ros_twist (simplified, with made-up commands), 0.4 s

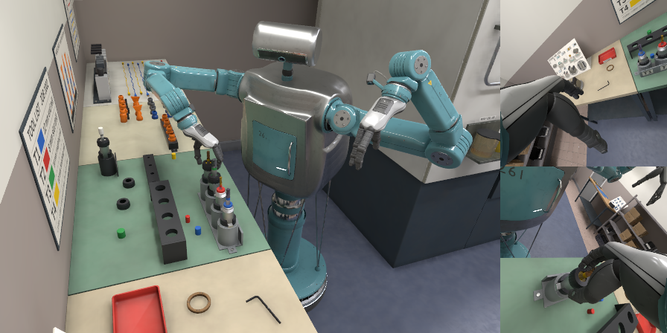R 417 -63 987, 0 0 -100, -23 97 0, 45, tips 15 16 125, 24 77 126, 7 77 125. L 338 411 1181, 0 0 -100, -100 0 0, 96, tips 15 12 123, 21 -106 124, 4 -106 125. Base. Camera 1114 686 1604, -66 -54 -52, -65 76 4

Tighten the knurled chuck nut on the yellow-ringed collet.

right_twist: {linear: {x: 0.000, y: 0.001, z: 0.002}, angular: {x: 0.00, y: 0.00, z: 1.95}}
right_gripper: {position: 0.045}
right_thumb: {thumb_x: 0.000, thumb_y: 0.000, thumb_z: 0.000}
right_index: {index_x: 0.000, index_y: 0.000, index_z: 0.000}
right_middle: {middle_x: 0.000, middle_y: 0.000, middle_z: 0.000}
left_twist: {linear: {x: 0.000, y: 0.000, z: 0.000}, angular: {x: 0.00, y: 0.00, z: 0.00}}
left_gripper: {position: 0.096}
left_thumb: {thumb_x: 0.000, thumb_y: 0.000, thumb_z: 0.000}
left_index: {index_x: 0.000, index_y: 0.000, index_z: 0.000}
left_middle: {middle_x: 0.000, middle_y: 0.000, middle_z: 0.000}
cmd_vel: {linear: {x: 0.000, y: 0.000}, angular: {z: 0.000}}
